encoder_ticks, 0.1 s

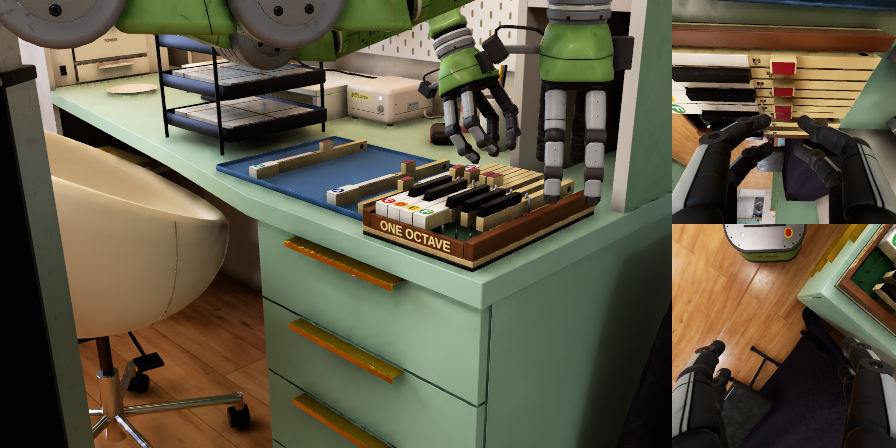R joints -32 28 45 34 129 136 70, 554 94 176, 0 0 -100, 0 100 0, 126, tips 18 -74 147, 18 74 147, -18 74 147, -18 -74 147. L joints 45 -11 64 50 68 -120 -125, 480 432 108, 38 -27 -89, 59 81 0, 29, tips 18 22 147, 18 -23 147, -18 -20 146, -18 20 146. Torso joints 680. Base. Camera 472 -701 407, -19 92 -35, 98 19 -3
1688,2372,2557,2433,3512,3600,2848,126,18,-74,147,18,74,147,-18,74,147,-18,-74,147,2559,1918,2780,2618,2826,684,624,29,18,22,147,18,-23,147,-18,-20,146,-18,20,146,680,0,0,2048

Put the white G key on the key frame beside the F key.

1688,2372,2556,2433,3512,3600,2848,126,18,-74,147,18,74,147,-18,74,147,-18,-74,147,2636,1917,2795,2605,2869,624,592,30,18,23,146,18,-23,147,-18,-23,146,-18,22,146,680,0,0,2048
